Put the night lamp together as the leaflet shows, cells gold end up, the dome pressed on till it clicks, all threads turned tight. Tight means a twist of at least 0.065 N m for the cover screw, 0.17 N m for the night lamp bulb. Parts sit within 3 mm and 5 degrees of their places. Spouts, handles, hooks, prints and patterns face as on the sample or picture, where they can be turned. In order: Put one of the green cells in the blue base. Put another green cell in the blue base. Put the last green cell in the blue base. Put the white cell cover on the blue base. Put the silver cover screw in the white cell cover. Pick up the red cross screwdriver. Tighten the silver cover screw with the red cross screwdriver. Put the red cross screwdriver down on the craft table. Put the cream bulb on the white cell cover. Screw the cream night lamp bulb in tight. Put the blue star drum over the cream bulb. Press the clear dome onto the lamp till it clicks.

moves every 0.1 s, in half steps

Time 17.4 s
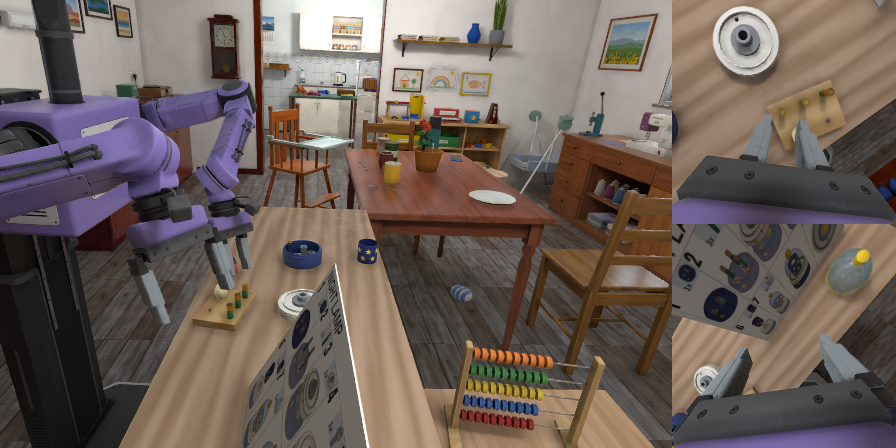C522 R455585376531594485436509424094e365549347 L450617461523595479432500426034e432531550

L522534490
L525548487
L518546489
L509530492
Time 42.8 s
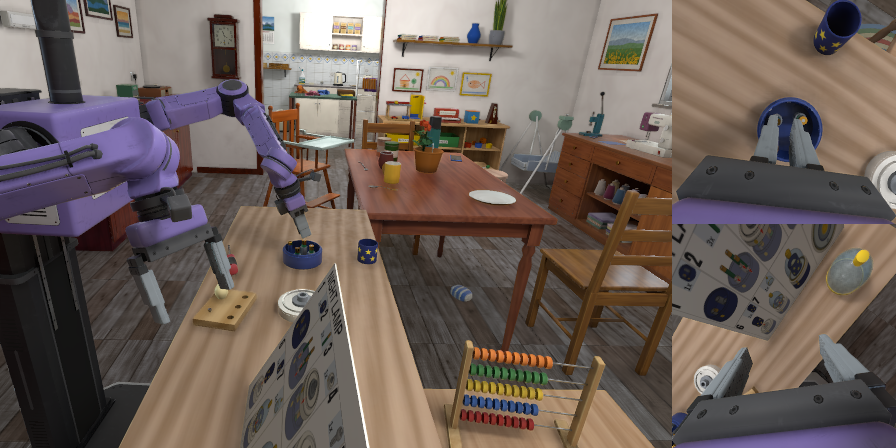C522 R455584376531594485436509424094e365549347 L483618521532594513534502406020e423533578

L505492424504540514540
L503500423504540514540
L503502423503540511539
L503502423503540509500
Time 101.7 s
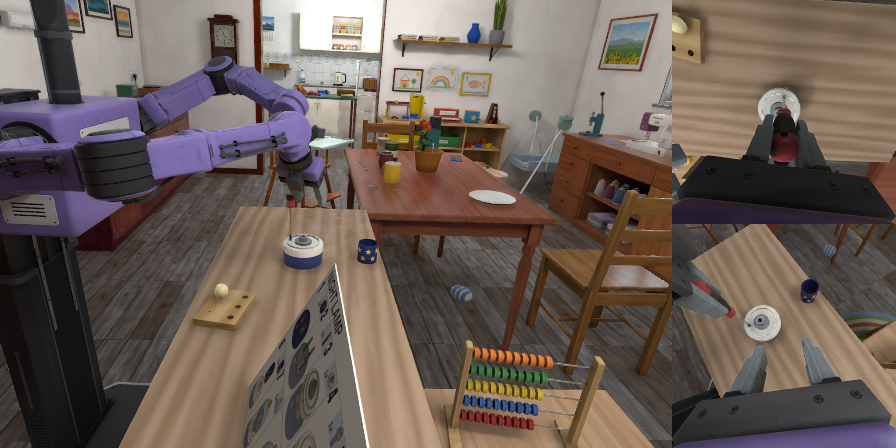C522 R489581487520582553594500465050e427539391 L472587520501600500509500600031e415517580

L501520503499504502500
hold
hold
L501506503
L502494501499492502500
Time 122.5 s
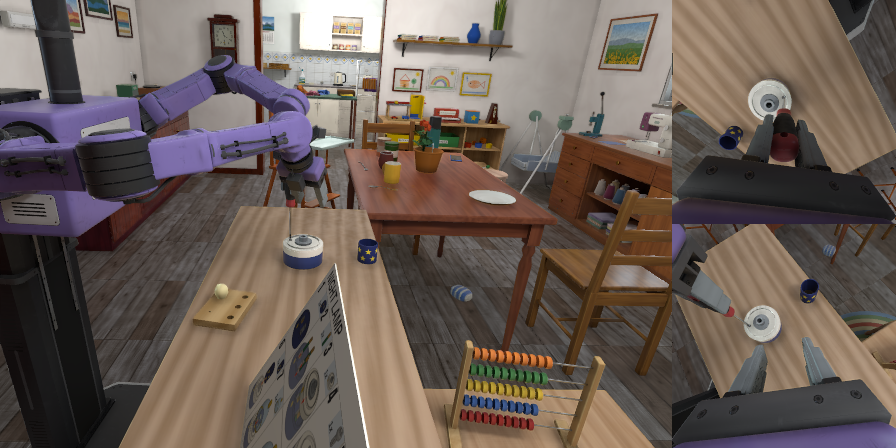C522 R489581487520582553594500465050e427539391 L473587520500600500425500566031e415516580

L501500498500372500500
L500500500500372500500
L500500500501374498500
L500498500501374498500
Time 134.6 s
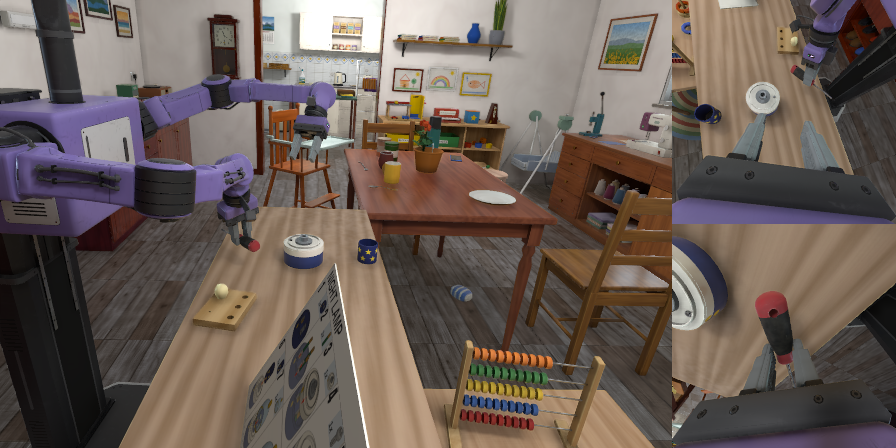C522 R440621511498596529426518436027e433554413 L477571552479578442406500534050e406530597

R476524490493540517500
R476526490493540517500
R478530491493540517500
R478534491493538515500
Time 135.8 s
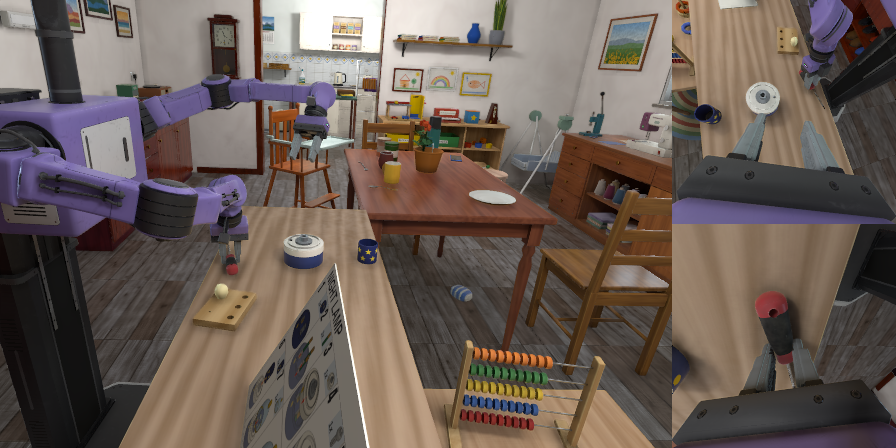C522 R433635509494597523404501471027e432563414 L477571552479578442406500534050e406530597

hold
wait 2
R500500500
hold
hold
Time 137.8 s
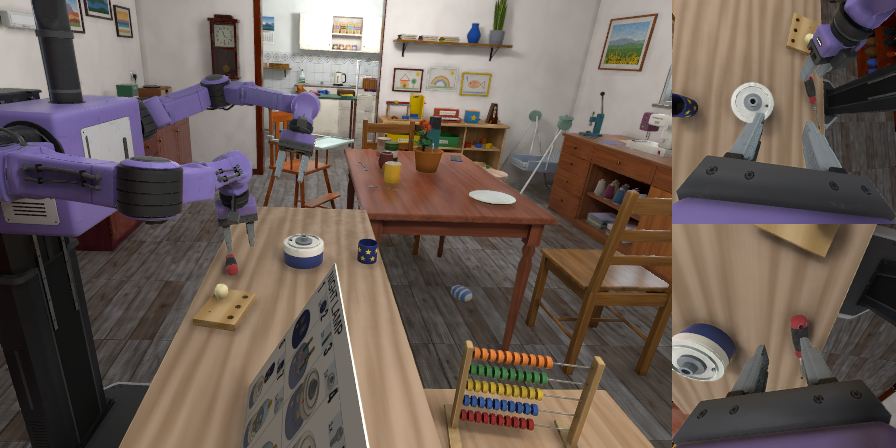C522 R445616494503598520407510464046e432551403 L469583530483587454401485509054e405530598

R577446407491486481500 L463548409524466512500
R578448405491486481500 L463548411524466510500
R578448405492486479500 L463548409522464509500
R575448406489486480500 L463546409521464507500
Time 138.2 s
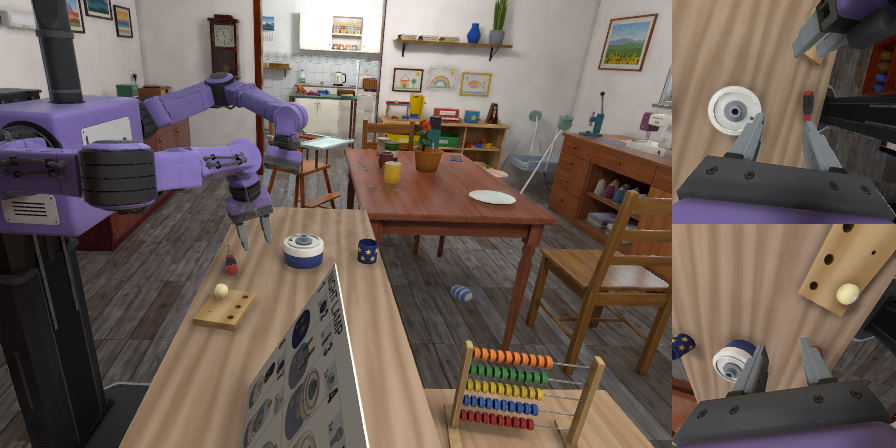C522 R457608479512598517412518456046e427542390 L463591516486592463403480488054e410528593

R577446407489488480500 L463546409521464507500
R577446407489488480500 L463546411522464505500
R577446407489488480500 L463548411522462505500
R575446406489486480500 L461546408520462502500
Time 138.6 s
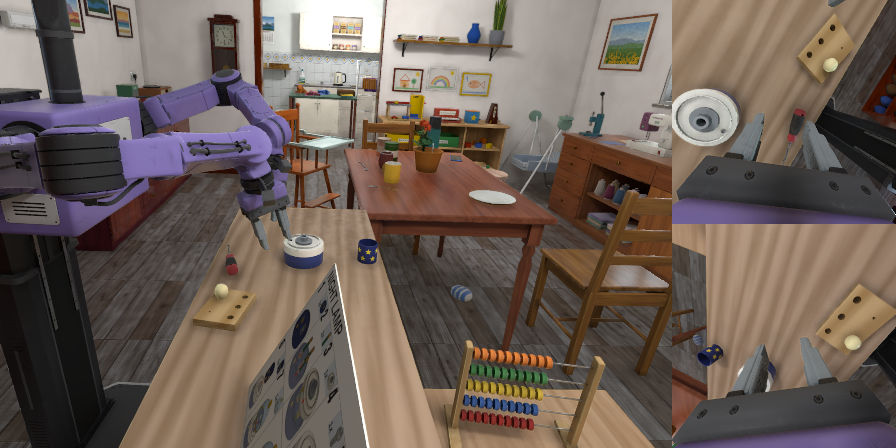C522 R473597460525596511420527447046e421536381 L455601497490596475411480460054e418526582

R575446406489488480500 L463546409520462502500
R577446407487488481500 L463546409520462502500
R574448410487488481500 L463546411519462500500
R561456425490490484500 L463546409518462497500
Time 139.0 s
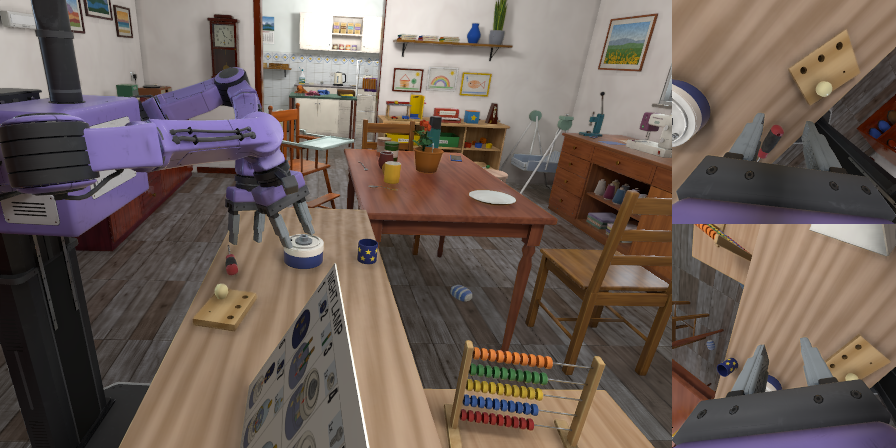C522 R487587443535593507428532438046e415532374 L449609480494599486423487438054e426524565

R544468445493494489500 L465546412518462497500
R524482470495496494500 L463546411518462497500
L464544413518462495500
L471538426514468496500
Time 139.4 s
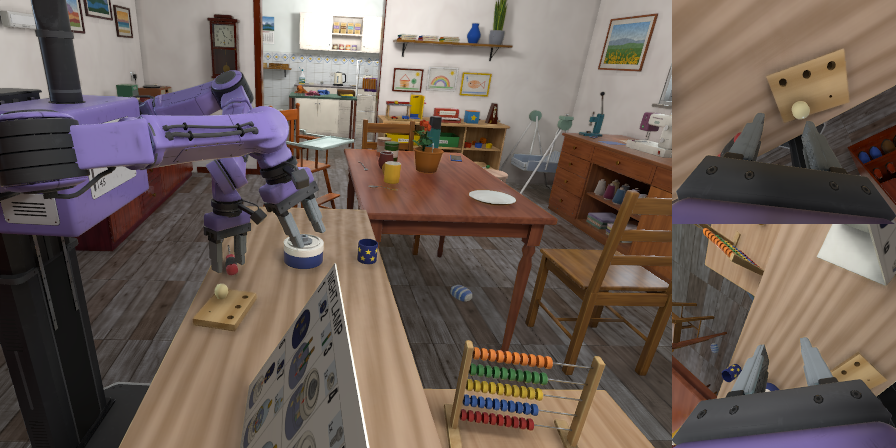C522 R491584437538592506431533435046e413531372 L443617466498600496438495422054e431525543

L477528445510476495500
L487514469505486497500
R499500502 L493506487
hold
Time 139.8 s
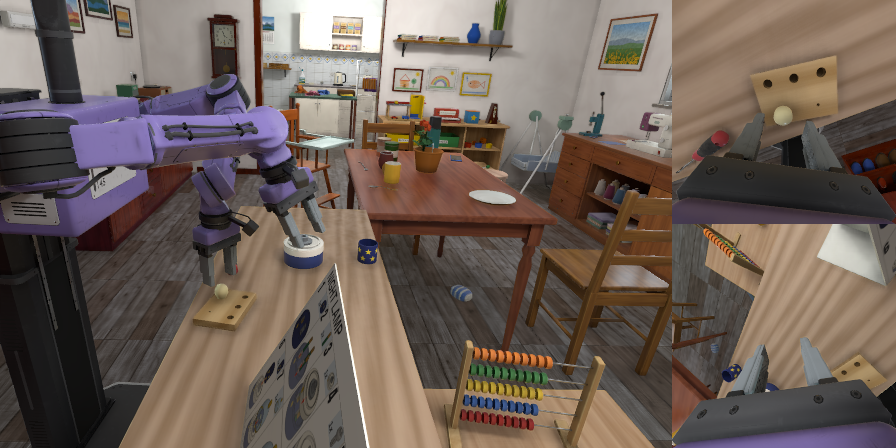C522 R491584437538592506431533435046e413531372 L440621458500600501447501415054e431527532

hold
hold
hold
hold
L499514502500500500492
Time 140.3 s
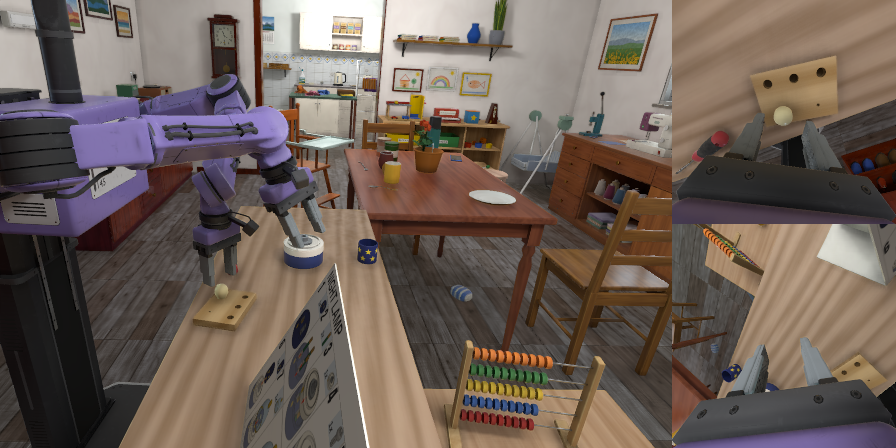C522 R491584437538592506431533435046e413531372 L440621458500600500447500415054e431528532

L501528503
L501542503
L502544501
L499542502498500499500
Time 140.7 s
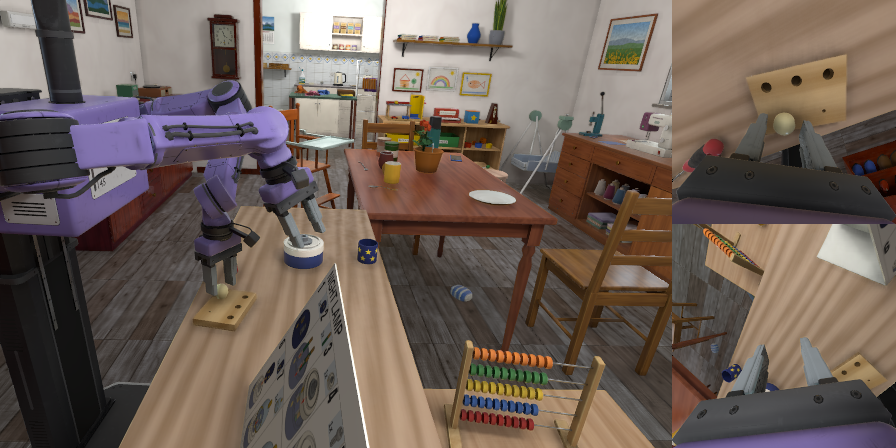C522 R491584437538592506431533435046e413531372 L440628458500600500447500415046e432531531

L499534502
L499522502
hold
hold
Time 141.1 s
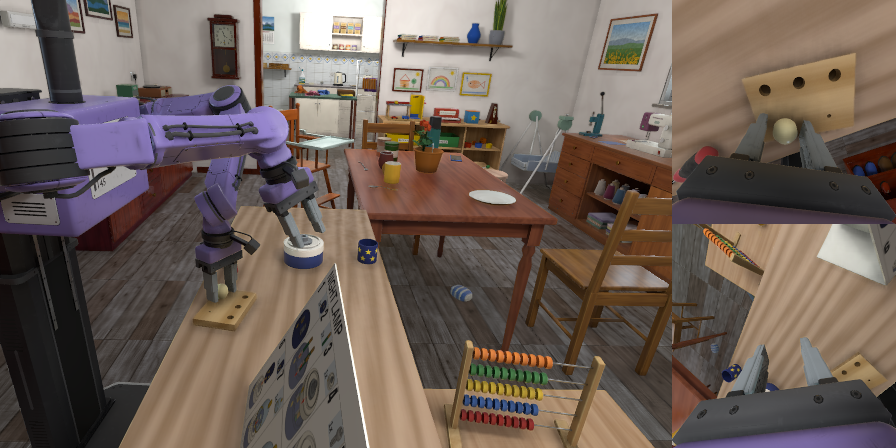C522 R491584437538592506431533435046e413531372 L440632459500600500447500415046e432534531

hold
L500498500500500500460
L500498500500500500460
L500500500500500500471
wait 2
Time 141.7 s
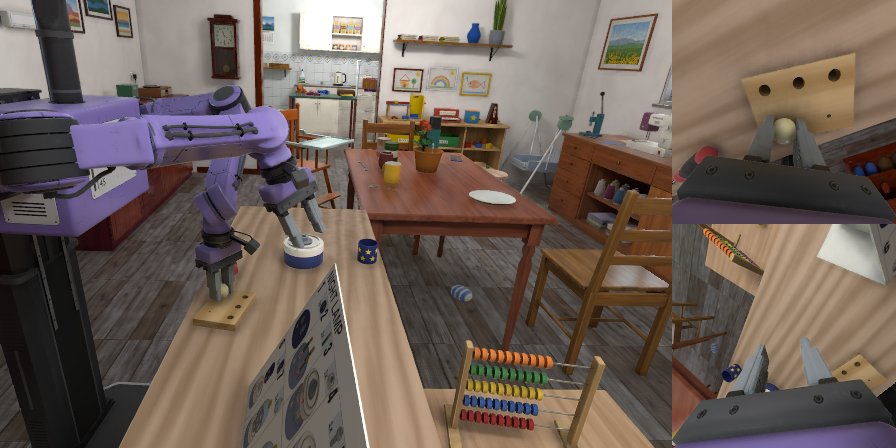C522 R491584437538592506431533435046e413531372 L440632459500600500447500415029e432534531

hold
L501476503
L506452508500496500500e493464515
L525438535500486500500
L544442562500476500500
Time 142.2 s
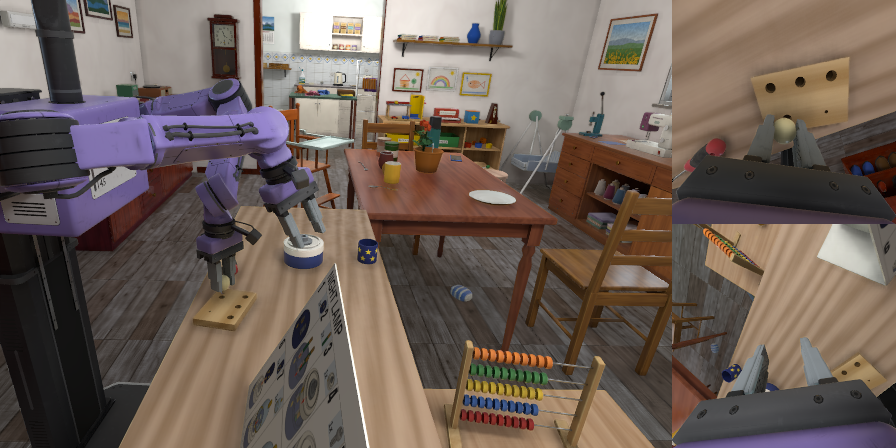C522 R491584437538592506431533435046e413531372 L441625461501600500449500414029e431529534

L559452585500468500500
L565462594500466500500
L568468597502464501500
L567472596502464501500
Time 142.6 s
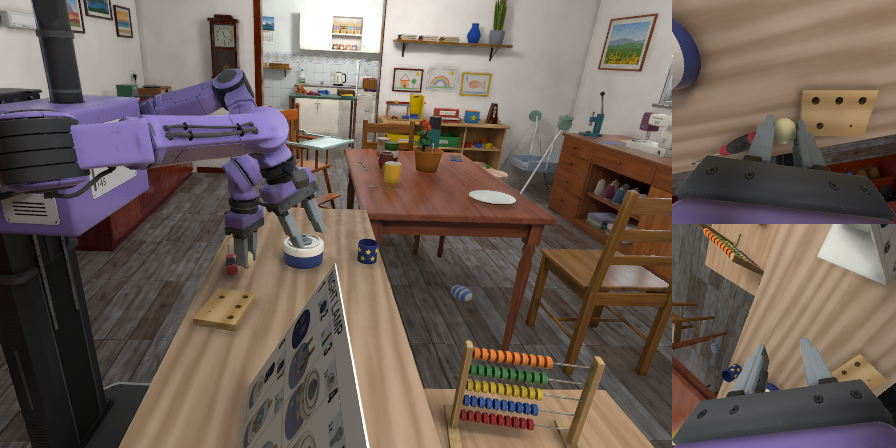C522 R491584437538592506431533435046e413531372 L451618475501600499466499406029e430524549

L567472594502464501500
L567472596500464500500
L567472594500464500500
L568472597500464500500
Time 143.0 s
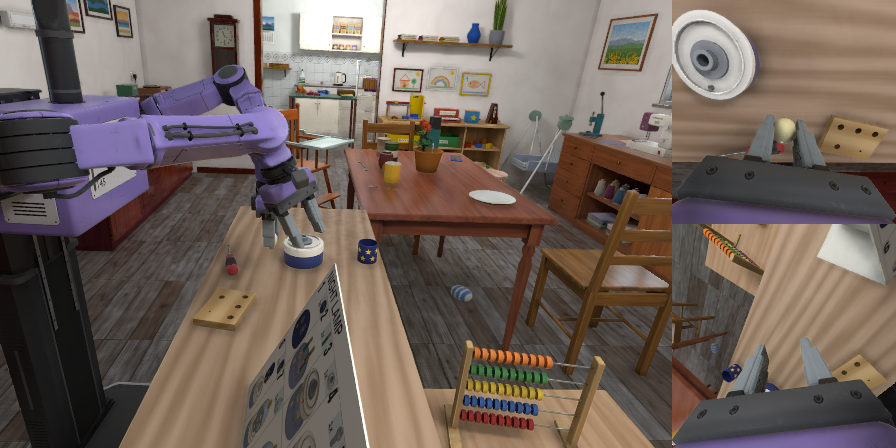C522 R491584437538592506431533435046e413531372 L464613492500600499488499401029e427522561

L567474594502464501500
L565476594502466501500
L559486585503468499500
L551498572501472498500
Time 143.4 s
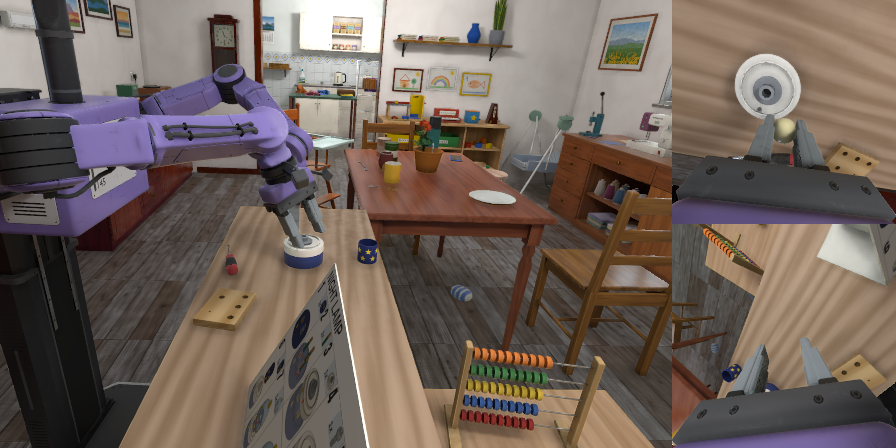C522 R491584437538592506431533435046e413531372 L477608511500600500513500401029e424522569

L535516551501480498500
L521530527500482500500
L509526511500452500500
L503514503500414500500
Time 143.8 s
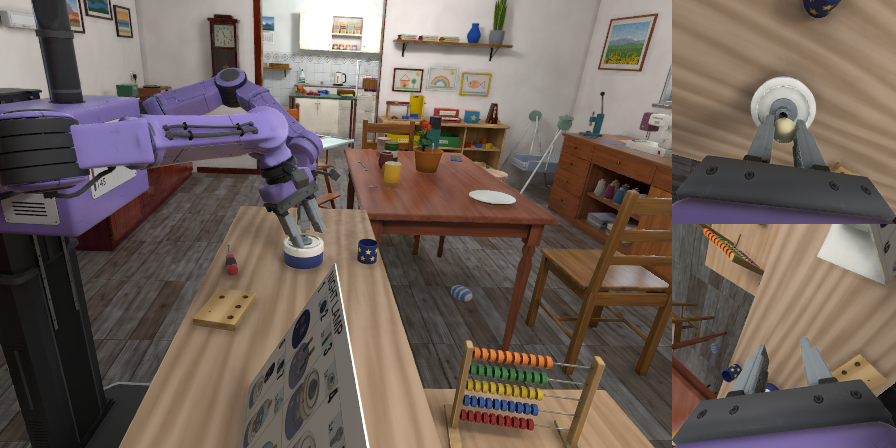C522 R491584437538592506431533435046e413531372 L482611518500600500526500403029e424525571

L500502500500388500500e500492494
L498498499500380500500
L498498499500378500500
L498500499500376500500
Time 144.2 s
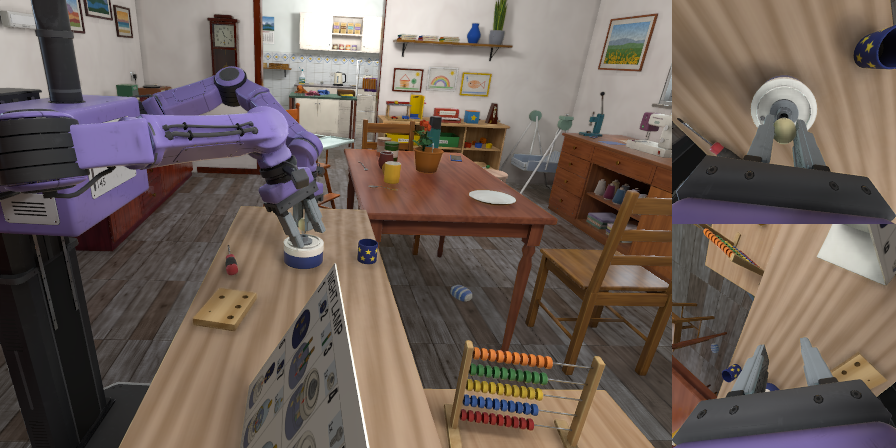C522 R491584437538592506431533435046e413531372 L482612518501600500587499450029e424524570

L500500500500376500500
L500500500500376500500
L500500500499376502500
L500500500499384502500
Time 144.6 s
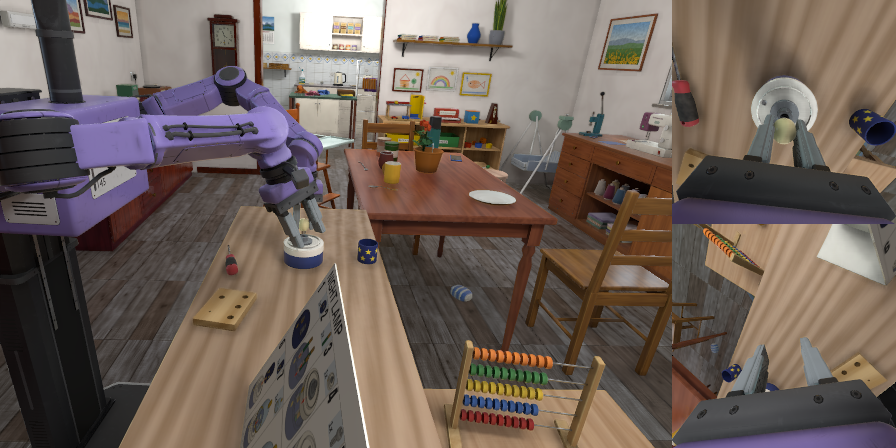C522 R491584437538592506431533435046e413531372 L482612518500600500596500526029e424524570

L500500500500420500500
hold
L500498500500490500500
hold
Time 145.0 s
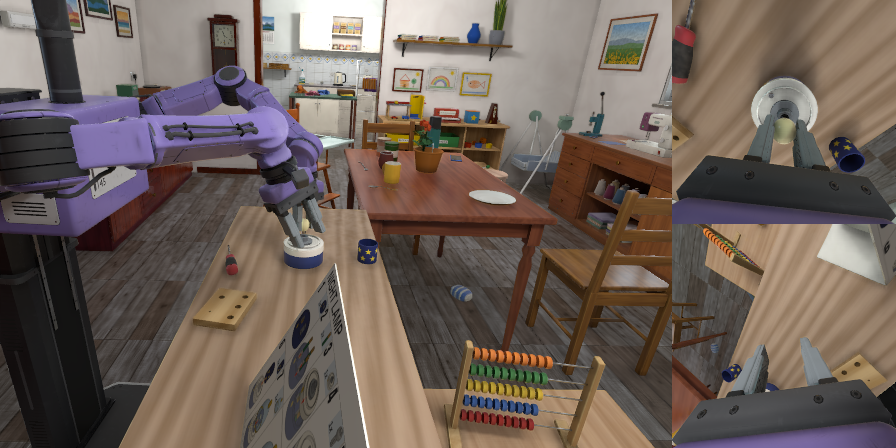C522 R491584437538592506431533435046e413531372 L482612518500600500581500558029e425524569

hold
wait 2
L500502500
L500506500
L501510503
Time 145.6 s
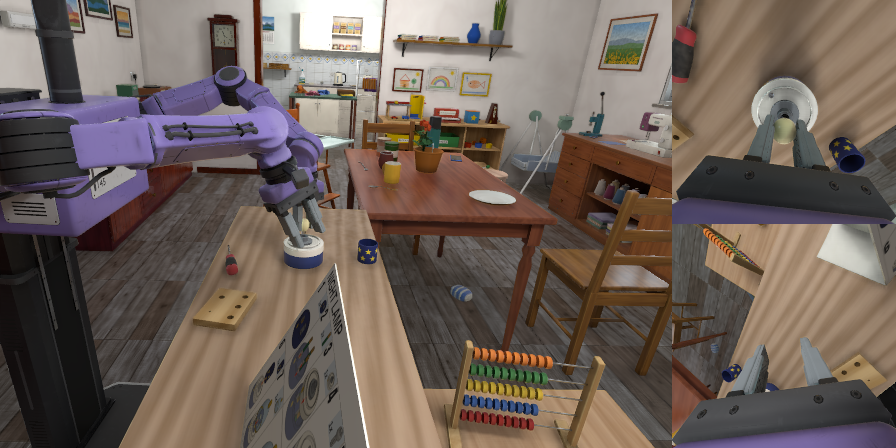C522 R491584437538592506431533435046e413531372 L482612518500600500581500558029e425524569

L501514503
L499514502
L498514499
L498510499
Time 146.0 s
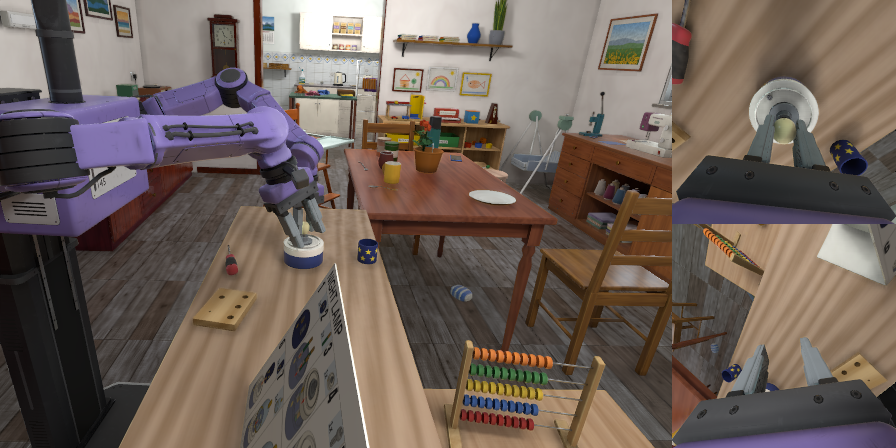C522 R491584437538592506431533435046e413531372 L482615519500600500581500558029e425525569

hold
hold
L500500500
hold
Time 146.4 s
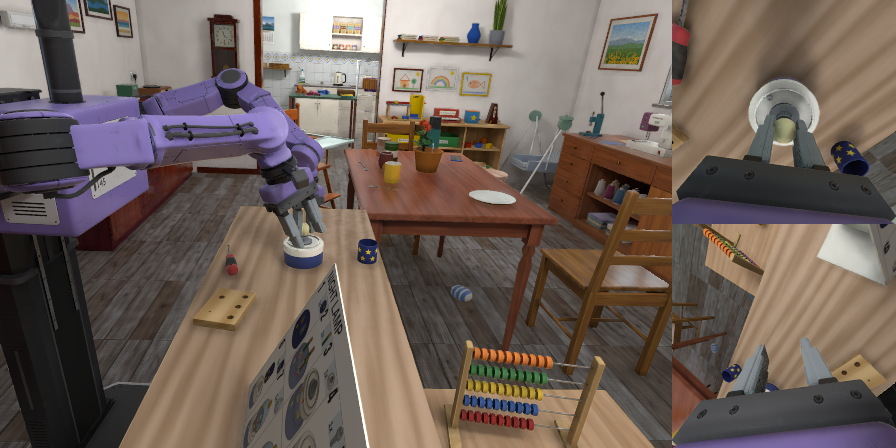C522 R491584437538592506431533435046e413531372 L482616519499600501581500558029e425525569

hold
L500502500499502497500
L500504500499510497500
L500504500498546499500
L499504502498586499500
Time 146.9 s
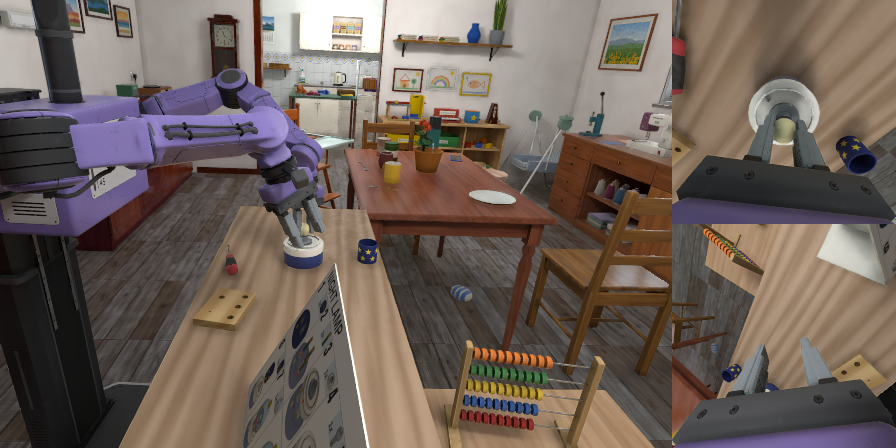C522 R491584437538592506431533435046e413531372 L482616519500600500590500544029e425526569

L499504502500614500500
L499504502500622500500
L499504502500624500500
L500504500498624499500
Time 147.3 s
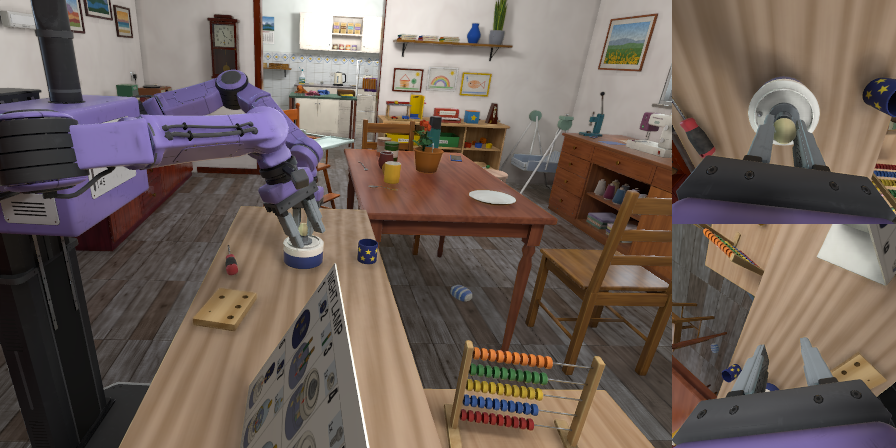C522 R491584437538592506431533435046e413531372 L482616519500600500598500479029e425526570

L500504500500624500500
L500504500500624500500
L500504500500624500500
L500504500500624500500
